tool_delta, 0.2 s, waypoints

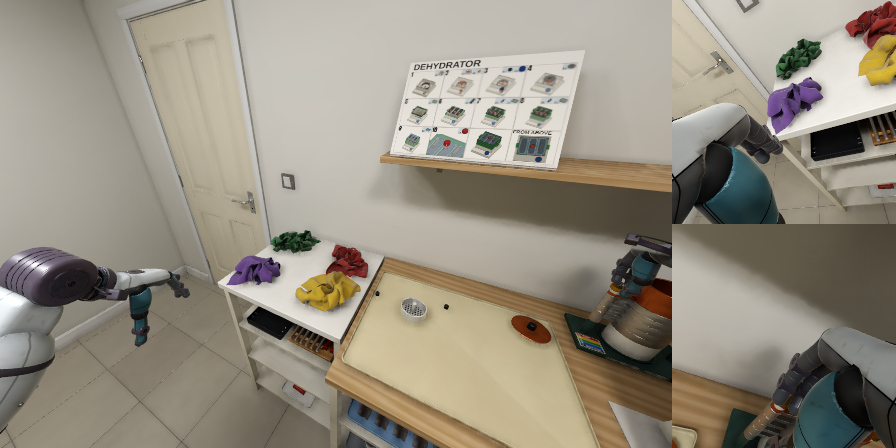R 771 423 450, 6 100 8, 67 -9 73, 33, tips 21 31 153, 34 84 154, 9 85 155. L -444 471 404, 0 100 0, -7 0 -100, 119, tips 21 14 152, 30 -130 154, 6 -130 154. Base. Camera 683, 0 47 88, 100 0 0

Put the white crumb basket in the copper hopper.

R550469511501501493491t501508499i499497500m499496499 L500499500500500500500 B500500500
